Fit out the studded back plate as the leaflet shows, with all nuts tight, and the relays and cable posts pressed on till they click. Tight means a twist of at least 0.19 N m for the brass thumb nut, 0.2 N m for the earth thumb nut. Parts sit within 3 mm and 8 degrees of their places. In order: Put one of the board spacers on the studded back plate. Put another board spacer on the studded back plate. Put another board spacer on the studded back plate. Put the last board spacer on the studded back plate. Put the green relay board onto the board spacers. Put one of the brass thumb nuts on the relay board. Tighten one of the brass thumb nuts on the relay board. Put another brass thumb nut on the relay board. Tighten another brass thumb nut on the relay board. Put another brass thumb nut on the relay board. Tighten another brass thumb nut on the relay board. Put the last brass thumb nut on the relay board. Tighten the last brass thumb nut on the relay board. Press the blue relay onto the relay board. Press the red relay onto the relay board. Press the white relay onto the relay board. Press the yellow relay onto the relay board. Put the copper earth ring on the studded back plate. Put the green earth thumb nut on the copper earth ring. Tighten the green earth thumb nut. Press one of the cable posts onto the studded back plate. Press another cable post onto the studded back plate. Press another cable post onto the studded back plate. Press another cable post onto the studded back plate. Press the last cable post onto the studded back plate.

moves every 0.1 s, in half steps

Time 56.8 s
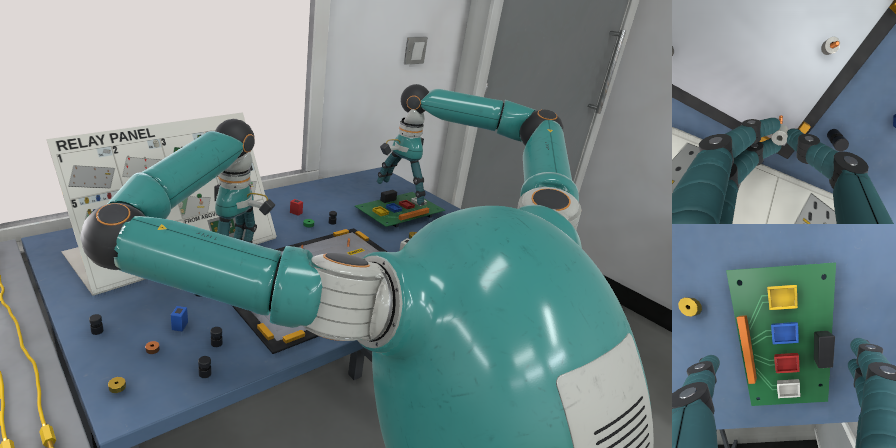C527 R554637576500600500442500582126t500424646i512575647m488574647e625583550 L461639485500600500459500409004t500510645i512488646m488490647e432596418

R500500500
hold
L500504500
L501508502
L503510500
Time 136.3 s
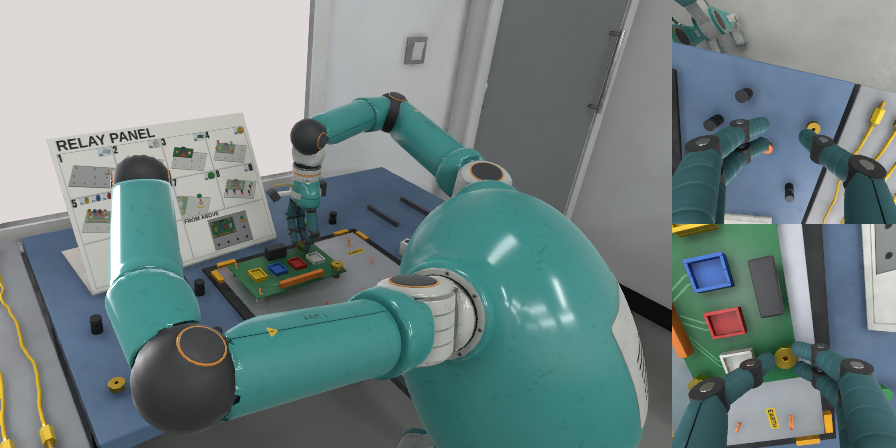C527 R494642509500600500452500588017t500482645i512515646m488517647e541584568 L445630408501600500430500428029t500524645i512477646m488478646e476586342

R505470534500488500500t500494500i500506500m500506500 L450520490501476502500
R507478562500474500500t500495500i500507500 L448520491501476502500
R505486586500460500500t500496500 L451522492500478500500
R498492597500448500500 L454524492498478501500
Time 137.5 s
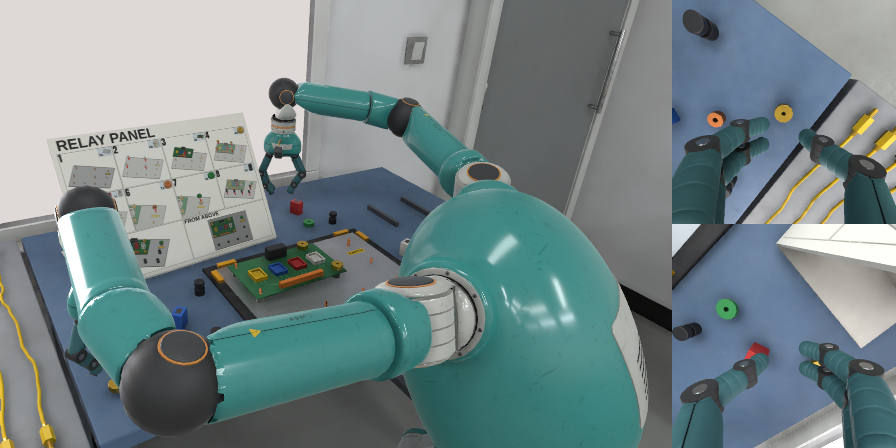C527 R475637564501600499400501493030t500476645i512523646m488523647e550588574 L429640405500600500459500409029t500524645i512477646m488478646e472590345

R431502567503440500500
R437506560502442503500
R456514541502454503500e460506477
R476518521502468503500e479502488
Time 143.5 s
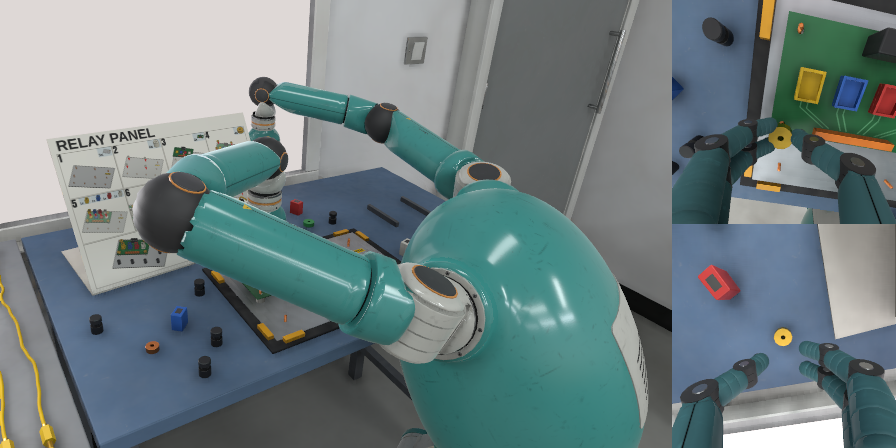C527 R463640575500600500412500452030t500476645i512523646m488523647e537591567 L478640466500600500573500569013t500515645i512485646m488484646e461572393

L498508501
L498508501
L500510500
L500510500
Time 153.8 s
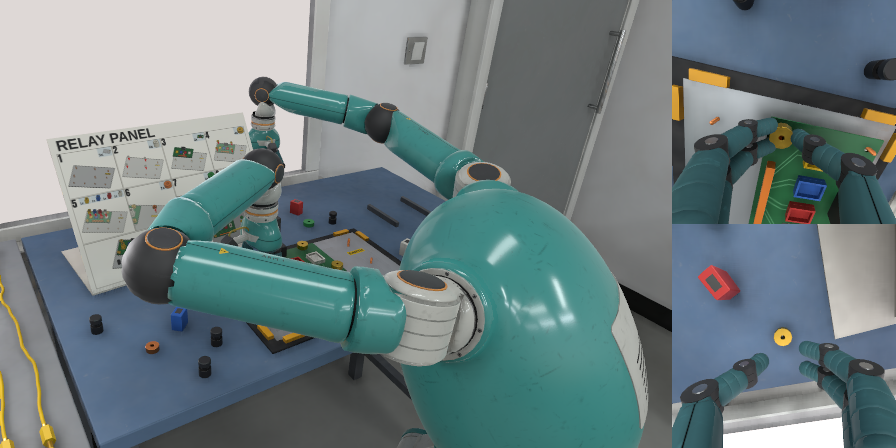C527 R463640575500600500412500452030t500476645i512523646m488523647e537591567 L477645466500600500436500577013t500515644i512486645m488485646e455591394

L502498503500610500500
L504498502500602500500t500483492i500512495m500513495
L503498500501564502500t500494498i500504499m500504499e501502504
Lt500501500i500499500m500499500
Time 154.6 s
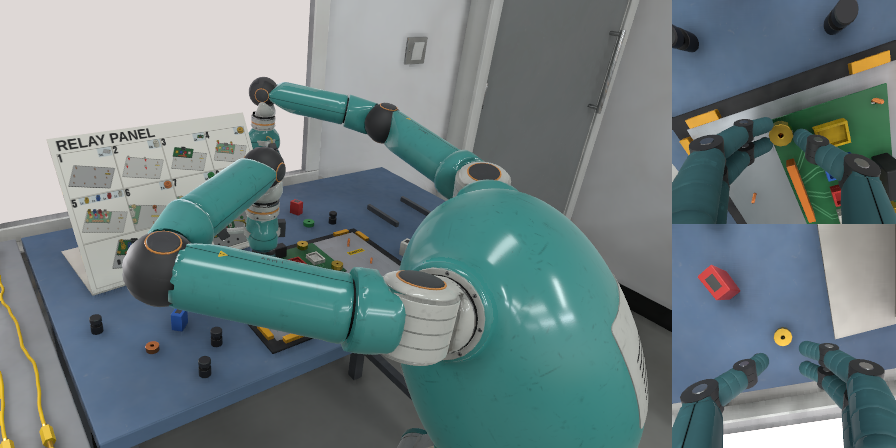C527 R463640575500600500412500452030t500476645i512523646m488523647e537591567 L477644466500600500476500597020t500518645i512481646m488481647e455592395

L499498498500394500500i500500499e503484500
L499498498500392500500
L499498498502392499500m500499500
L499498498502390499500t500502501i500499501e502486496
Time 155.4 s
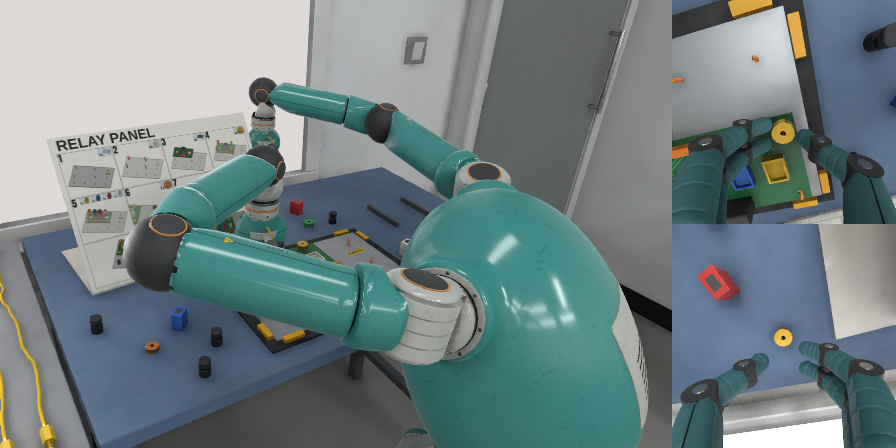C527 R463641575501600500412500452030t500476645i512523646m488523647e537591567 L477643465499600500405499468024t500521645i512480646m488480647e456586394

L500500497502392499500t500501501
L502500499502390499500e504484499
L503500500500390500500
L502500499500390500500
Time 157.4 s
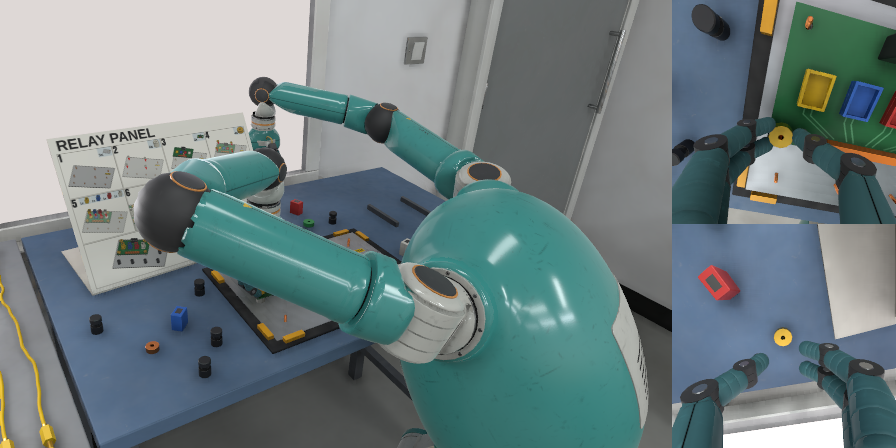C527 R463640575500600500412500452030t500476645i512523646m488523647e537591567 L477645466500600500570500572017t500517646i512483647m488482647e461572394

Lt500479491i500515494m500518494
Lm500516494
L500500500500508500500
L500500500500546500500m500516494
L502500499500588500500
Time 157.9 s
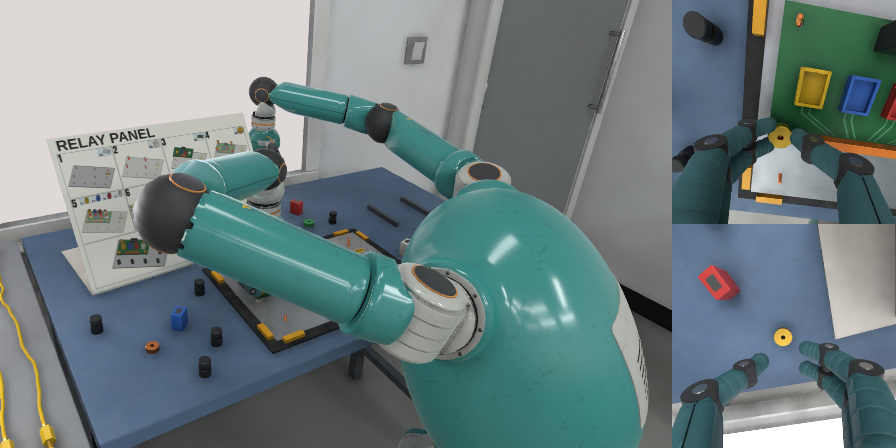C527 R463640575500600500412500452030t500476645i512523646m488523647e537591567 L478645466500600500575500566013t500514645i512485646m488484646e460573394

L499500498500606500500e495514496
L499500498500608500500t500481491i500515494
L499500498500608500500t500478489i500516493m500518492
L497500500500610500500t500477488i500517492m500519492e496514498
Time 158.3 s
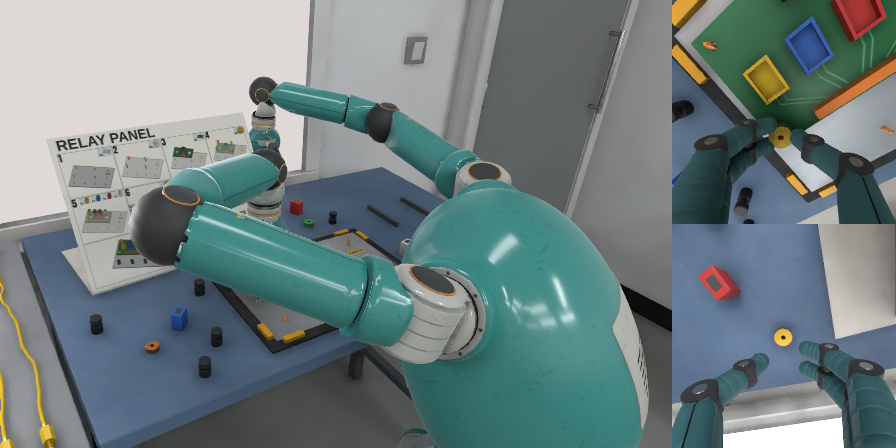C527 R463640575500600500412500452030t500476645i512523646m488523647e537591567 L478645465500600500599500483013t500514645i512485646m488484646e459577393

L497500500500610500500
L498500501500610500500i500516493
L497500502500610500500
L497500502501610502500e497510500
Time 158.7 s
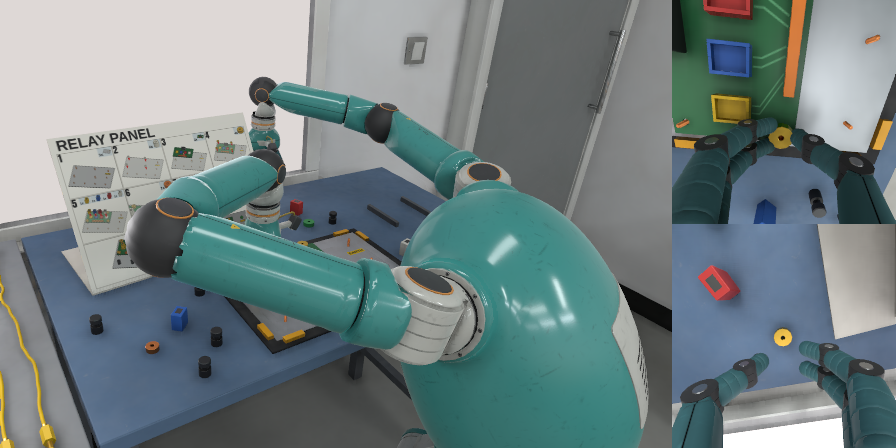C527 R463640575500600500412500452030t500476645i512523646m488523647e537591567 L478645465500600500554499416013t500515645i512485646m488484646e458581393

L497500502501608502500
L498500504500608500500
L498498504498610501500
L498498504500610500500e498510504
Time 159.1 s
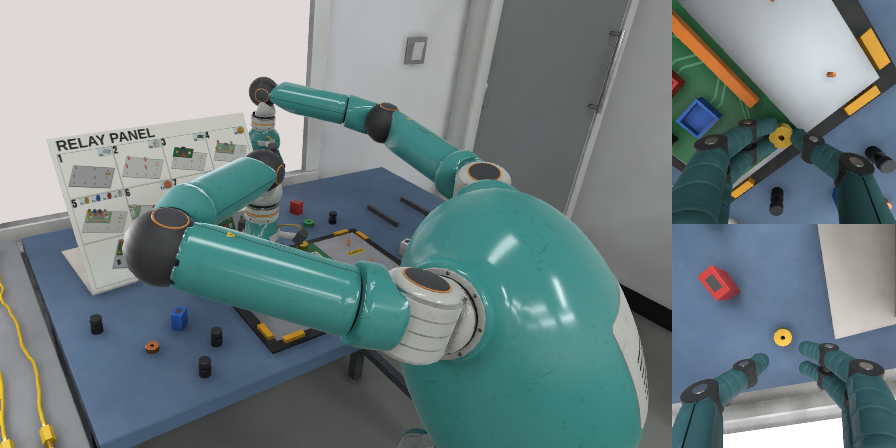C527 R463640575500600500412500452030t500476645i512523646m488523647e537591567 L477645464500600500474500403013t500515645i512485646m488484646e457584393

L499500506500610500500
L499500506500610500500
L499498506500610500500e497512502
L502498506500610500500
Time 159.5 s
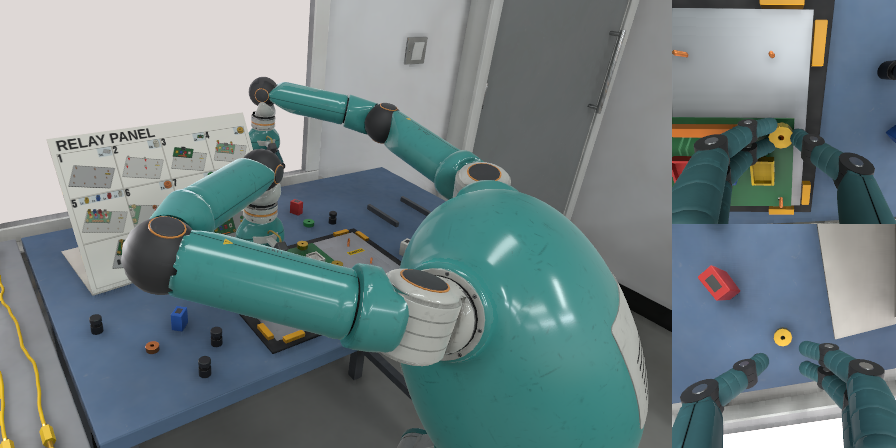C527 R463640575500600500412500452030t500476645i512523646m488523647e537591567 L476645465500600500411500454013t500515645i512485646m488484646e456586393

L502500506501608502500e499506506
L502500506500610500500
L504498505500610500500
L504498505500610500500
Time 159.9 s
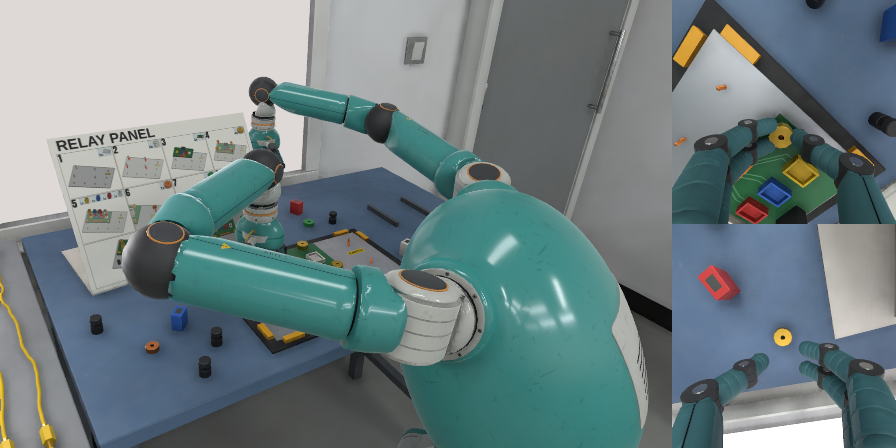C527 R463640575500600500412500452030t500476645i512523646m488523647e537591567 L476645465500600500406500535013t500515645i512485646m488484646e456589394

L504498505500610500500e498508504
L504498502500610500500
L504498502498610501500
L504498502498602501500t500482492i500513495m500514495e499504506
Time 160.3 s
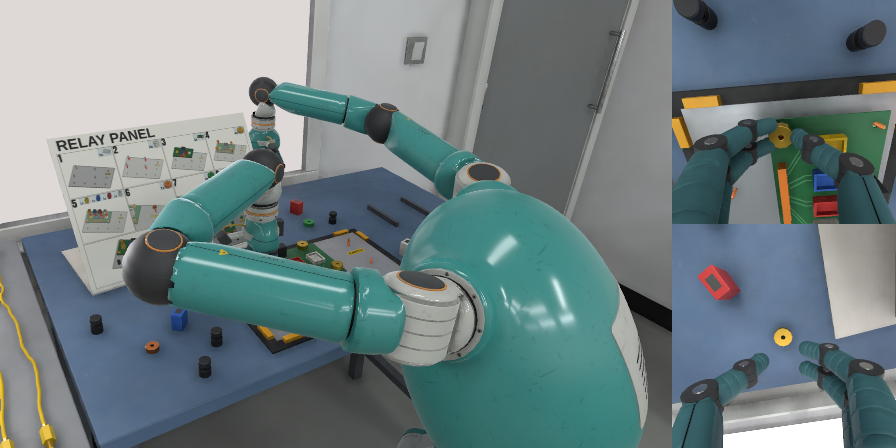C527 R463640575501600500412500452030t500476645i512523646m488523647e537591567 L477645466500600500463500593013t500514645i512485646m488484646e455592395

L503498500500564500500t500494498i500504499m500505499
Lt500501500i500499500m500499500
L502496499t500502500i500498500m500498500
L500496500500492500500t500503499i500497499m500497499
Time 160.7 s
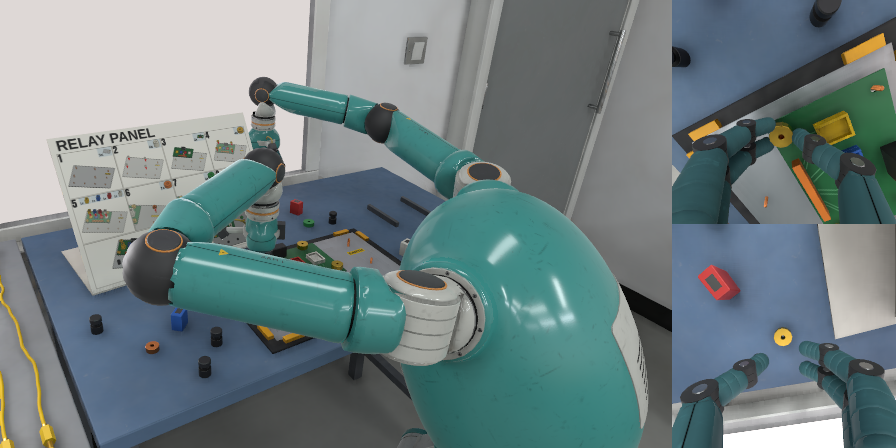C527 R463640575500600500412500452030t500476645i512523646m488523647e537591567 L477645466500600500490500599017t500517646i512483646m488482647e455592395

L500496500500456500500t500503499i500497499m500497499
L500498500500416500500i500497500m500497500
L500498500502396499500m500499500
L499498498502394499500e502484496
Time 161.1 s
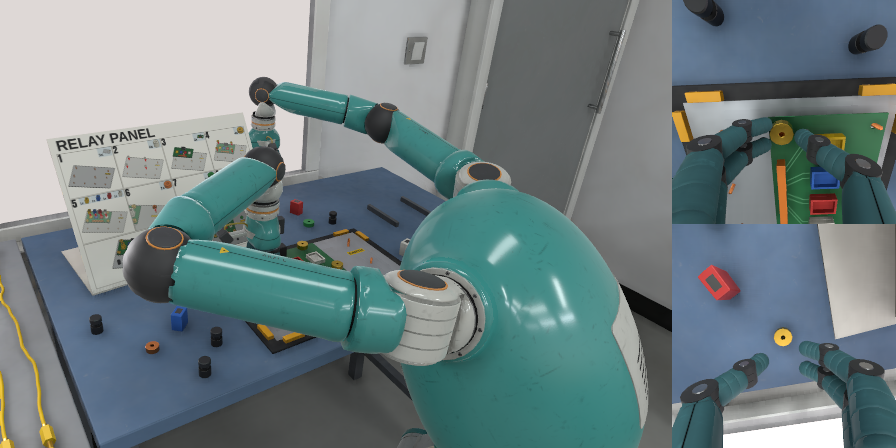C527 R463640575500600500412500452030t500476645i512523646m488523647e537591567 L477644466500600500441500581023t500520645i512480646m488480646e455591394

L499498498500394500500t500502500i500500501
L499498498500394500500
L499498498500392500500m500499500
L499498498500392500500t500501501e504480495
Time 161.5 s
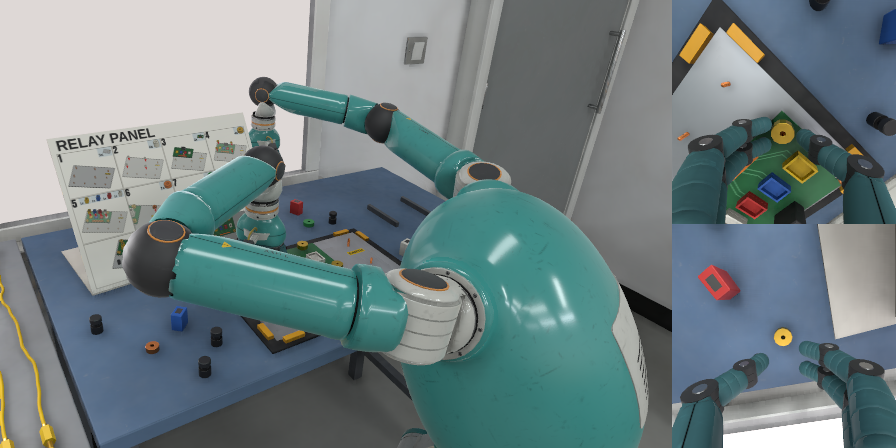C527 R463640575500600500412500452030t500476645i512523646m488523647e537591567 L477643465500600500401500512025t500521645i512480647m488480646e456588394

L500498500502394499500i500499500
L502498499502394499500
L500500497500394500500
L502500499500394500500e503486498
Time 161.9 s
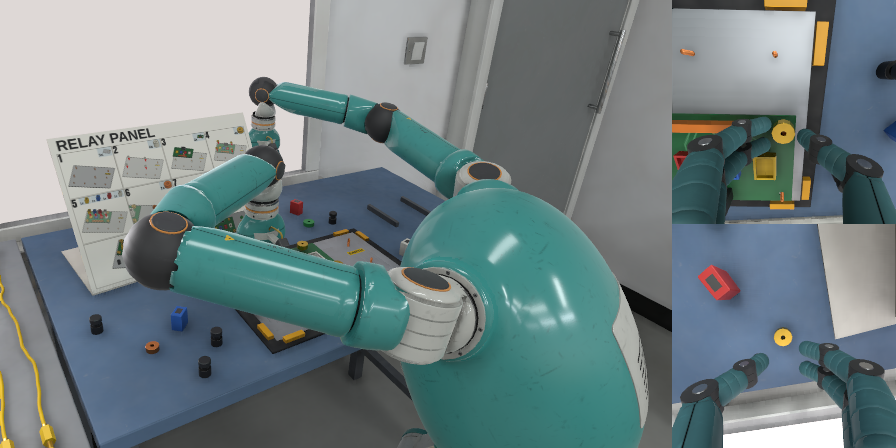C527 R463640575500600500412500452030t500476645i512523646m488523647e537591567 L477643465500600500423500436026t500522646i512479647m488479646e457585393

L502500499502394499500
L502500499502392499500e505482496
L502500499500394500500
L503500500500392500500
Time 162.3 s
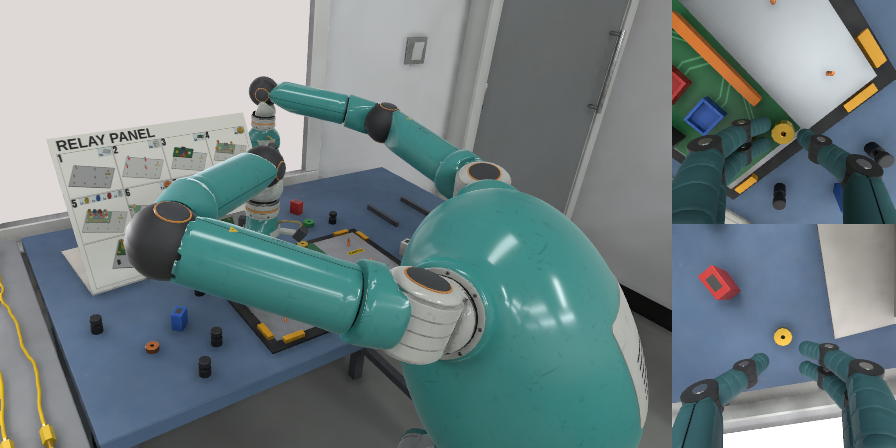C527 R463640575500600500412500452030t500476645i512523646m488523647e537591567 L477643465500600500493500400026t500522646i512479647m488479646e458581393

L501500502502394499500
L501500502502394499500e506482501
L500502500500394500500
L501500502500392500500
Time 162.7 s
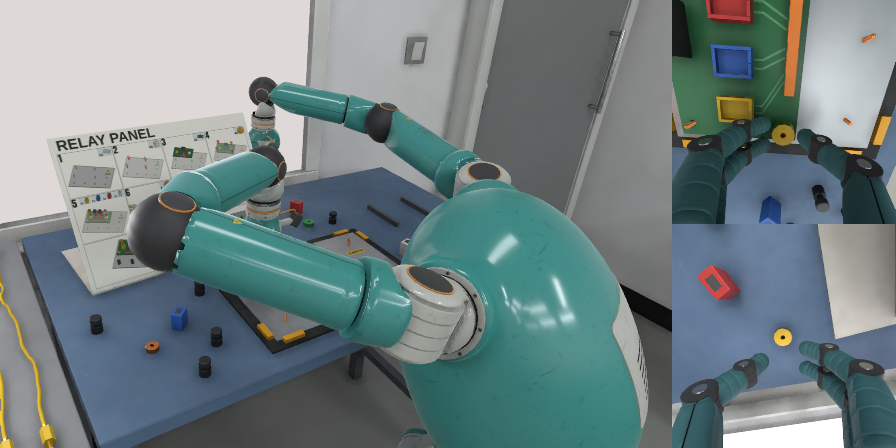C527 R463640575500600500412500452030t500476645i512523646m488523647e537591567 L477643465500600500567500426026t500522646i512479647m488479646e458578393

L501502502502392499500e506484501
L501502502502394499500
L500502500502394499500
L500502503500394500500t500495500i500505500m500503501
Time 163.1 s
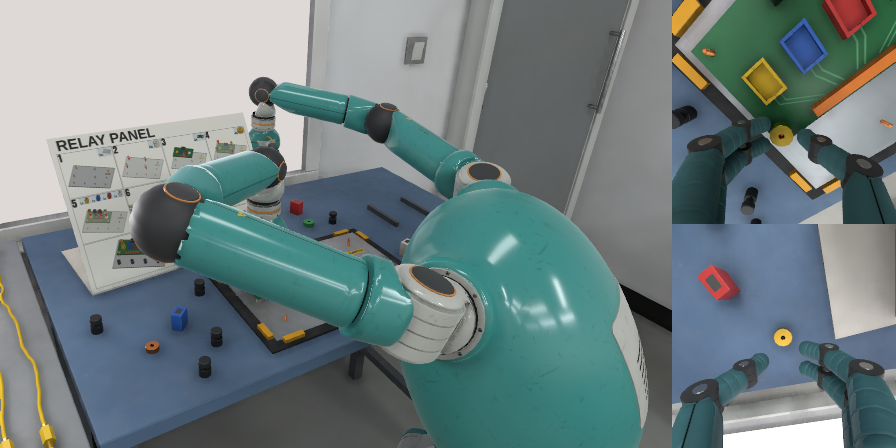C527 R463640575500600500412500452030t500476645i512523646m488523647e537591567 L478644465500600500600500498026t500522646i512479647m488479646e459575393

L500502503500392500500t500494500m500510501e507480502
L500502500500400500500t500494500i500505500m500506500
L500502500500440500500t500494500i500506500m500506500
L500504500500480500500t500495498i500504499m500506498
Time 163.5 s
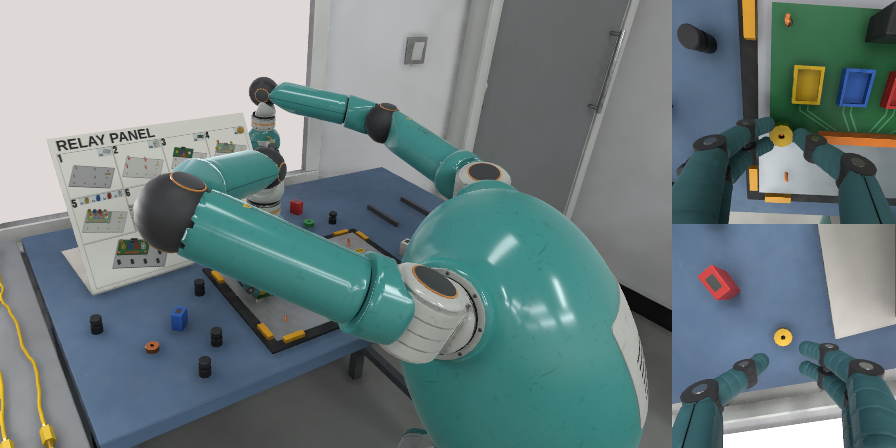C527 R463640575500600500412500452030t500476645i512523646m488523647e537591567 L477644466500600500580500560018t500517646i512483647m488482648e461572394

L500504500500496500500t500486494i500510496m500513495
Lt500479489i500516493m500520492
Lt500478489i500516493m500520492
Lt500478488i500516493m500520491
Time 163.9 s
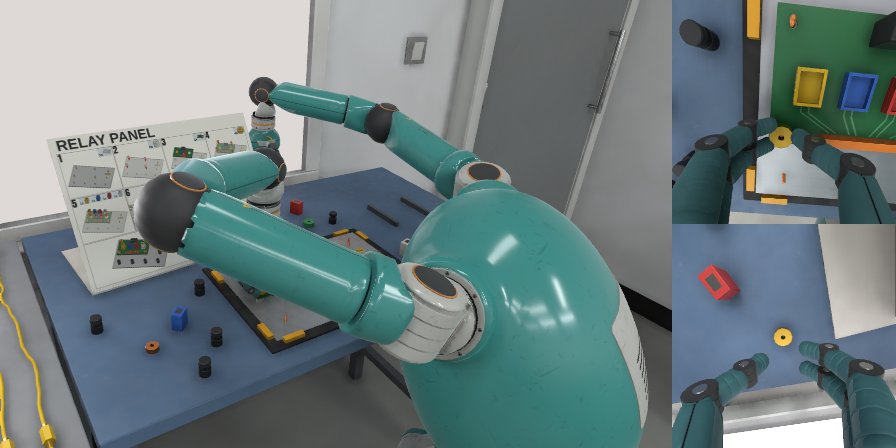C527 R463640575500600500412500452030t500476645i512523646m488523647e537591567 L477644466500600500579500562014t500516645i512485646m488483647e461572394

L502502499500508500500t500477488i500517493m500522491
L502502499500542500500
L502502499500580500500
L500502497500598500500e495512494
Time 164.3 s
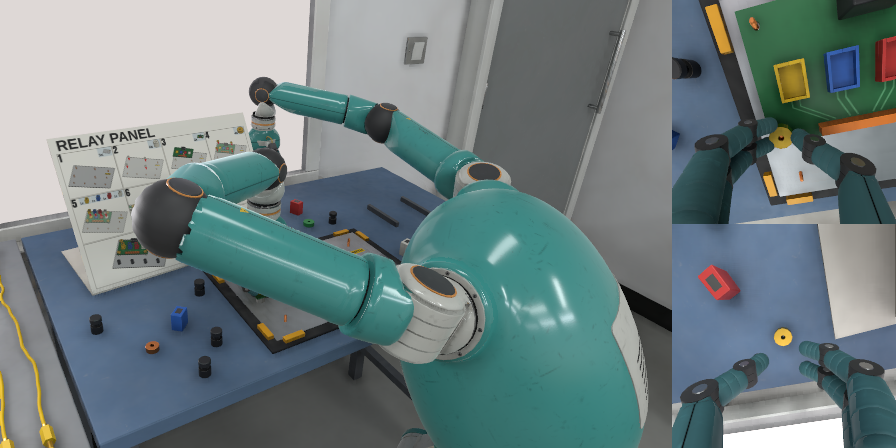C527 R463640575500600500412500452030t500476645i512523646m488523647e537591567 L478645466500600500594500535014t500515645i512485646m488483647e460574394

L500500497500600500500
L500500497500600500500
L499502498500600500500e495516496
L499502498500598500500
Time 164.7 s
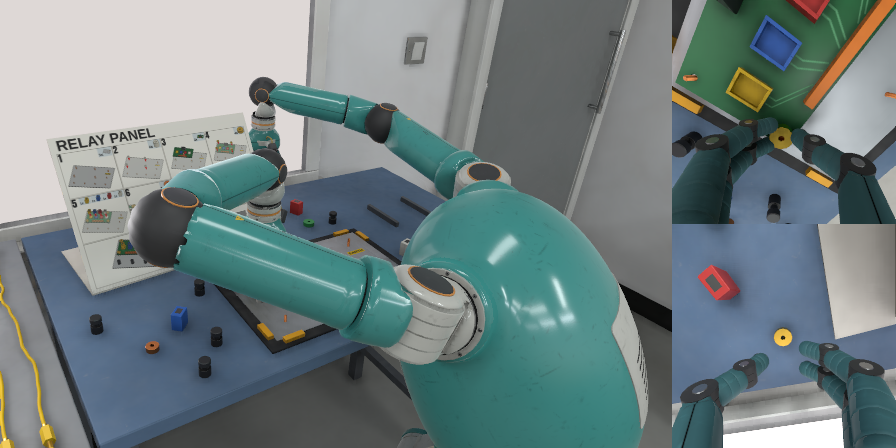C527 R463640575500600500412500452030t500476645i512523646m488523647e537591567 L478645465500600500588500452014t500515645i512486646m488483647e459577393

L497500500498600501500
L496500498498600501500e496512498
L497500500500598500500
L496500501500598500500
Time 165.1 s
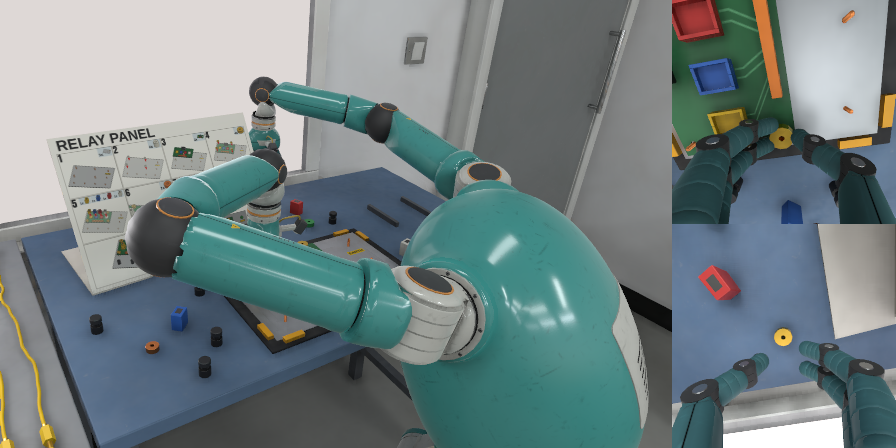C527 R463640575500600500412500452030t500476645i512523646m488523647e537591567 L478645465500600500540500408014t500515645i512486646m488484647e458580393

L496500501500600500500e498508501
L495500504498600501500
L495500504498600501500
L495500504500600500500
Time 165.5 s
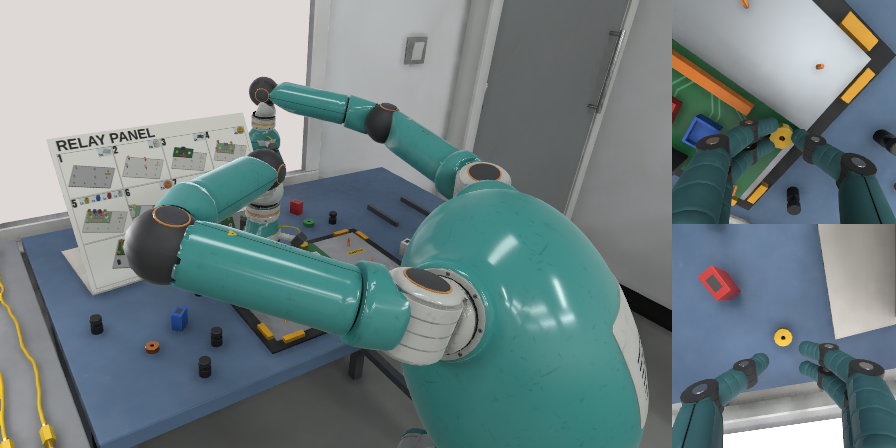C527 R463640575500600500412500452030t500476645i512523646m488523647e537591567 L477645464500600500456500410014t500516645i512486646m488484647e457583393

L496500505500598500500e497512502
L496500505500598500500
L498500507500600500500e498508504
L499500506501602502500
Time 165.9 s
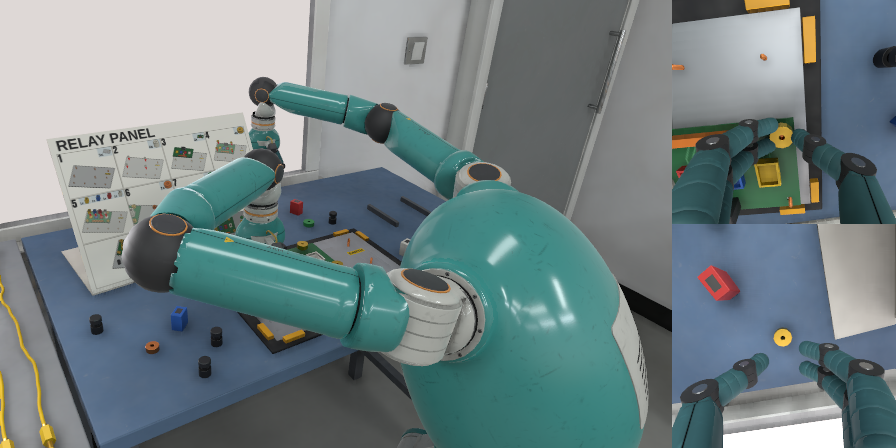C527 R463640575501600500412500452030t500476645i512523646m488523647e537591567 L477645465500600500407500464013t500516645i512486646m488486647e456585393

L499500506501598502500
L500500503498586501500t500479490i500515494m500515493
L501500502498572501500e499504506
L501500502500566500500
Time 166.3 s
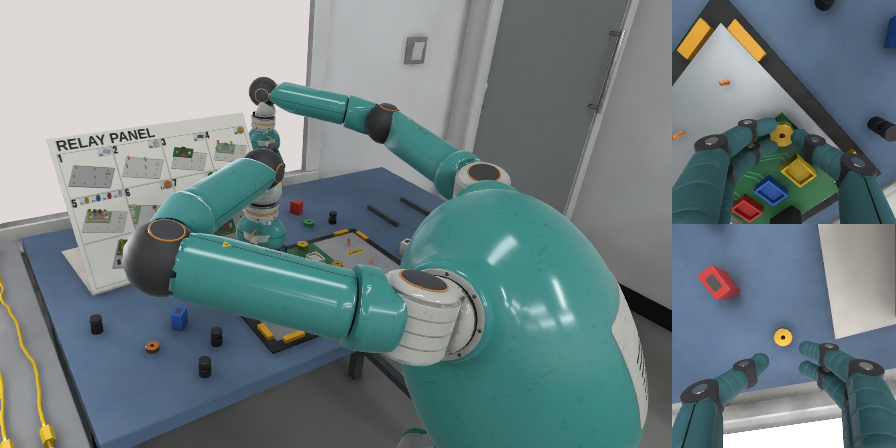C527 R463640575500600500412500452030t500476645i512523646m488523647e537591567 L477645465500600500403500525013t500516645i512485646m488487646e456588394

L501500502500564500500t500477489i500517493m500516493
L501500502500564500500
L501500502500564500500e498502501
L500500500500564500500
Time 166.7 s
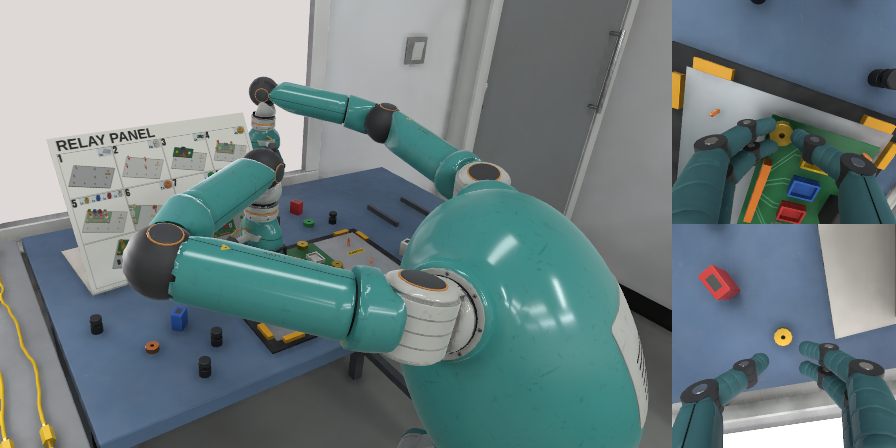C527 R463640575500600500412500452030t500476645i512523646m488523647e537591567 L477645466500600500426500567012t500515645i512484646m488487646e456589394

L500500500501562502500
L500500500501548502500i500519492
L500500500498532501500
L499500498498524501500
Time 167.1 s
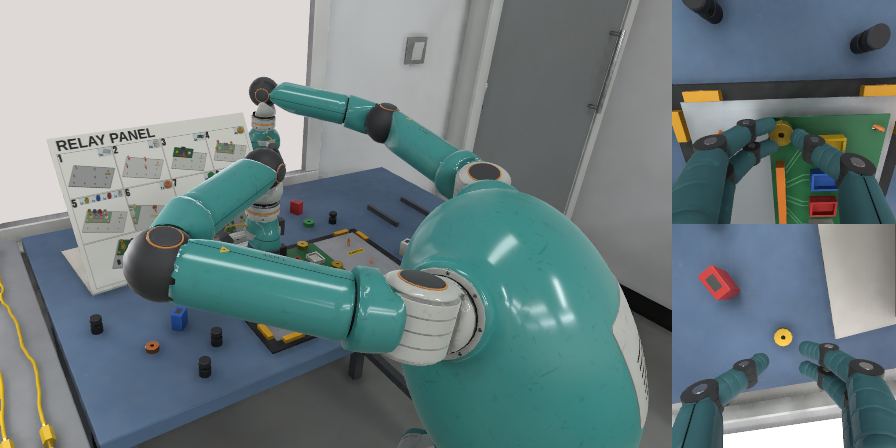C527 R463640575500600500412500452030t500476645i512523646m488523647e537591567 L477645466500600500450500587012t500515645i512484646m488488646e455591395

L499500498500522500500
L499500498500522500500
L499500498500522500500
L500500500500494500500
